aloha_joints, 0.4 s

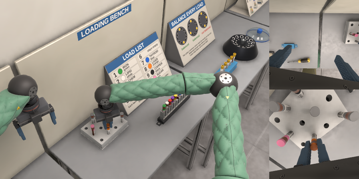R joints 114 45 -109 107 105 -83 73, 747 -198 102, 0 0 -100, -26 -97 0, 17. L joints 122 35 -97 97 -63 98 -117, 733 100 328, 0 0 -100, 0 -100 0, 110. Torso joints 523. Camera 20 192 1142, 57 -43 -70, -60 -80 0
[2.129, 0.612, -1.690, 1.701, -1.100, 1.712, -2.046, 1.00, 1.986, 0.790, -1.907, 1.874, 1.834, -1.451, 1.280, 0.15, 0.523]

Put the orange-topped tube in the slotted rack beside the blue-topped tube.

[2.129, 0.613, -1.690, 1.703, -1.100, 1.711, -2.045, 1.00, 2.056, 0.789, -1.865, 1.842, 1.907, -1.534, 1.214, 0.07, 0.524]
